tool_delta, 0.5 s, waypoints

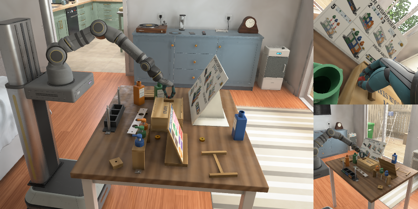R 76 601 1320, 8 100 -2, 96 -8 -27, 8, tips 13 28 104, 20 49 106, 5 48 105. Base. Camera 692, 1 44 90, 100 -1 0

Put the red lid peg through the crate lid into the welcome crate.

R500500500500500500508t500496500i500504500m500504500 B500500500
